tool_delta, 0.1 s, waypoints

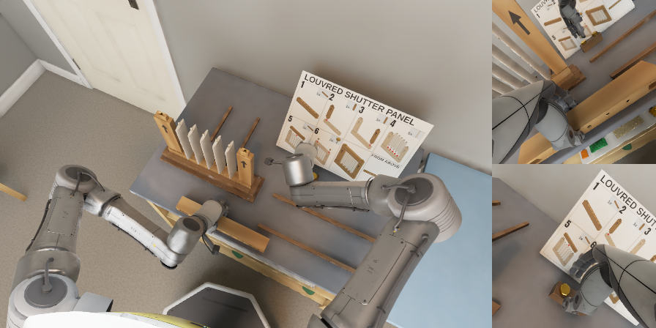R 157 1020 463, 0 100 0, 45 0 89, 49, tips 13 18 134, 25 83 136, 7 84 135, -11 43 72. L -114 1077 284, 0 100 0, -45 0 -89, 39, tips 14 -23 134, 25 -78 135, 7 -78 135, -11 -44 68. Base. Camera 1100, -2 91 42, 100 2 0

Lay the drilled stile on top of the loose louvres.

R499500500500500500501t500500500i500500500m500499500r500500500 L500499496499500500486t503464488i498520495m499518494r500500497 B500500501
